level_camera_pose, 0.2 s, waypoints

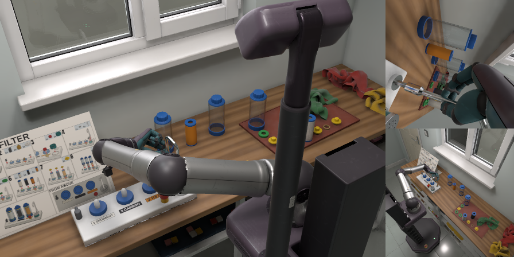R -128 919 1076, 88 47 5, -6 1 100, 5, tips 15 37 124, 23 57 125, 7 57 125, -10 43 56, -22 42 51. Base. Camera 1868, -2 61 79, 100 4 0
R468730519588547505494501600005t500500500i500500500m500500500r500500500l500500500 B500500500

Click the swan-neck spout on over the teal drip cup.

R468731519588547505494501600000t501513495i499494497m499492496r499500501l501499501
